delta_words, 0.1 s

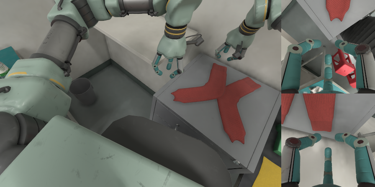R 406 385 484, 11 96 26, -60 -14 79, 36, tips 0 -26 146, 22 13 146, -22 13 147. L 104 349 341, 3 100 -3, 62 -5 -78, 36, tips 0 26 147, 23 -13 146, -23 -13 146. Base. Camera 1341, 0 83 56, 100 0 0

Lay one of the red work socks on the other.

R right 18 down 32 away 19 tipaway 0t500500500i500500500m500500500 L right 47 down 41 near 3 tipaway 0 open 1t500500500i500499500m500500500 B500500500
